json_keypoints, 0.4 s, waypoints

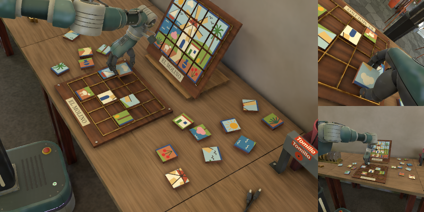R 511 -131 879, -1 3 -100, -100 -9 1, 53, tips 15 12 124, 24 79 126, 7 79 125, -10 42 56, -22 42 51. Base. Camera 203 -1277 1848, 27 65 -71, 93 -37 1
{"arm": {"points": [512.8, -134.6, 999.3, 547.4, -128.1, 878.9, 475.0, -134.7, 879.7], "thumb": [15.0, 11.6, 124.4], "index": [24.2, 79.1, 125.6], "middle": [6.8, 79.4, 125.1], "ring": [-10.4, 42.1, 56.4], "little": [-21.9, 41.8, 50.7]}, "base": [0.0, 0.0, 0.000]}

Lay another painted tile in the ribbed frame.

{"arm": {"points": [525.2, -146.7, 987.6, 553.2, -140.4, 867.5, 496.3, -150.1, 867.6], "thumb": [16.1, 25.4, 123.5], "index": [23.6, 72.5, 125.1], "middle": [6.1, 73.1, 123.8], "ring": [-10.1, 41.9, 56.5], "little": [-21.5, 41.8, 50.5]}}
